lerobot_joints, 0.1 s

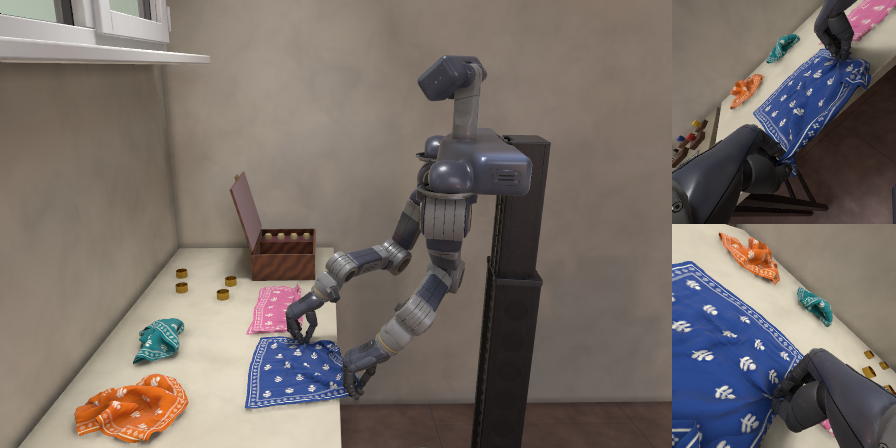R joints 9 26 -69 89 -5 -74 51, 442 55 814, 1 0 -100, 98 22 1, 0, tips 16 32 123, 21 45 124, 4 44 124, -12 47 122, -27 49 109. L joints 84 -40 -13 128 30 -79 -77, 257 281 829, 4 0 -100, -100 -2 -4, 0, tips 17 -50 121, 23 -56 127, 5 -41 121, -13 -50 122, -29 -52 110. Torso joints 613. Base. Camera 165 1309 1542, 13 -95 -29, -99 -14 0
{"right_j1.pos": 8.7, "right_j2.pos": 25.7, "right_j3.pos": -68.7, "right_j4.pos": 89.1, "right_j5.pos": -4.5, "right_j6.pos": -73.7, "right_j7.pos": 51.3, "right_grip.pos": 0, "right_thumb_x.pos": 16.0, "right_thumb_y.pos": 31.7, "right_thumb_z.pos": 123.1, "right_index_x.pos": 20.8, "right_index_y.pos": 44.7, "right_index_z.pos": 123.7, "right_middle_x.pos": 4.2, "right_middle_y.pos": 44.3, "right_middle_z.pos": 123.6, "right_ring_x.pos": -12.3, "right_ring_y.pos": 47.2, "right_ring_z.pos": 121.7, "right_little_x.pos": -27.2, "right_little_y.pos": 49.0, "right_little_z.pos": 109.1, "left_j1.pos": 84.2, "left_j2.pos": -39.9, "left_j3.pos": -13.1, "left_j4.pos": 128.5, "left_j5.pos": 29.6, "left_j6.pos": -78.7, "left_j7.pos": -76.7, "left_grip.pos": 0, "left_thumb_x.pos": 16.6, "left_thumb_y.pos": -49.6, "left_thumb_z.pos": 121.4, "left_index_x.pos": 23.4, "left_index_y.pos": -55.7, "left_index_z.pos": 127.1, "left_middle_x.pos": 4.8, "left_middle_y.pos": -41.2, "left_middle_z.pos": 120.7, "left_ring_x.pos": -12.9, "left_ring_y.pos": -49.6, "left_ring_z.pos": 121.8, "left_little_x.pos": -28.8, "left_little_y.pos": -52.0, "left_little_z.pos": 109.7, "t1.pos": 612.6, "forward.pos": 0.0, "left.pos": 0.0, "turn_left.pos": 0.0}

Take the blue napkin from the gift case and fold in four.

{"right_j1.pos": 8.7, "right_j2.pos": 25.6, "right_j3.pos": -68.8, "right_j4.pos": 88.8, "right_j5.pos": -4.7, "right_j6.pos": -73.4, "right_j7.pos": 51.4, "right_grip.pos": 0, "right_thumb_x.pos": 20.0, "right_thumb_y.pos": 68.5, "right_thumb_z.pos": 105.0, "right_index_x.pos": 18.0, "right_index_y.pos": 26.3, "right_index_z.pos": 113.0, "right_middle_x.pos": 5.3, "right_middle_y.pos": 36.0, "right_middle_z.pos": 118.5, "right_ring_x.pos": -12.3, "right_ring_y.pos": 47.6, "right_ring_z.pos": 121.6, "right_little_x.pos": -27.1, "right_little_y.pos": 48.9, "right_little_z.pos": 109.1, "left_j1.pos": 84.2, "left_j2.pos": -39.9, "left_j3.pos": -13.2, "left_j4.pos": 128.5, "left_j5.pos": 29.5, "left_j6.pos": -78.6, "left_j7.pos": -76.6, "left_grip.pos": 35, "left_thumb_x.pos": 14.6, "left_thumb_y.pos": -17.6, "left_thumb_z.pos": 124.4, "left_index_x.pos": 21.4, "left_index_y.pos": -71.7, "left_index_z.pos": 125.1, "left_middle_x.pos": 3.8, "left_middle_y.pos": -78.2, "left_middle_z.pos": 126.7, "left_ring_x.pos": -13.9, "left_ring_y.pos": -75.6, "left_ring_z.pos": 121.8, "left_little_x.pos": -27.9, "left_little_y.pos": -79.0, "left_little_z.pos": 109.7, "t1.pos": 612.4, "forward.pos": 0.0, "left.pos": 0.0, "turn_left.pos": 0.0}
